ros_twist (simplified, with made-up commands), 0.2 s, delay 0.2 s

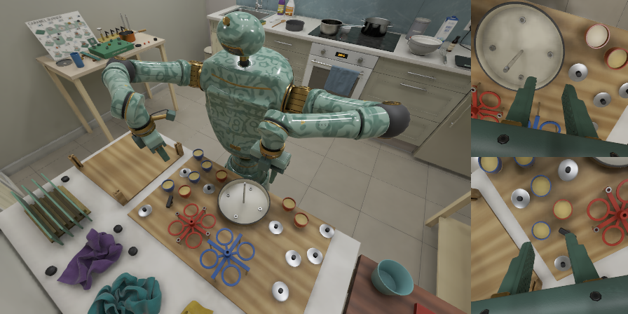R 485 -104 258, -18 7 -98, 43 90 -1, 38. L 387 234 220, 0 -1 -100, 10 99 -1, 32. Base. Camera 808 335 773, -60 -31 -74, -46 89 0

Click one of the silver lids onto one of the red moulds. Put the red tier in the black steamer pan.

right_twist: {linear: {x: 0.094, y: 0.143, z: -0.154}, angular: {x: 0.17, y: 0.18, z: -0.60}}
right_gripper: {position: 0.038}
left_twist: {linear: {x: 0.066, y: 0.202, z: -0.110}, angular: {x: 0.01, y: -0.02, z: -0.11}}
left_gripper: {position: 0.032}
cmd_vel: {linear: {x: 0.000, y: 0.000}, angular: {z: 0.00}}
